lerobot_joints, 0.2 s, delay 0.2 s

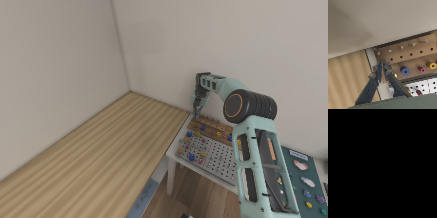R joints -27 61 17 52 -20 64 36, 610 376 49, 10 1 -100, 11 -99 0, 6. Torso joints 309. Base. Camera -12 185 646, 60 45 -66, 60 -80 0
{"j1.pos": -26.7, "j2.pos": 61.0, "j3.pos": 17.1, "j4.pos": 52.0, "j5.pos": -19.6, "j6.pos": 64.2, "j7.pos": 36.4, "grip.pos": 5, "t1.pos": 308.6, "forward.pos": 0.0, "left.pos": 0.0, "turn_left.pos": 0.0}

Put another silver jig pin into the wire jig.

{"j1.pos": -21.3, "j2.pos": 50.5, "j3.pos": 20.3, "j4.pos": 66.2, "j5.pos": -20.6, "j6.pos": 61.4, "j7.pos": 37.0, "grip.pos": 0, "t1.pos": 308.5, "forward.pos": 0.2, "left.pos": 0.1, "turn_left.pos": 0.0}
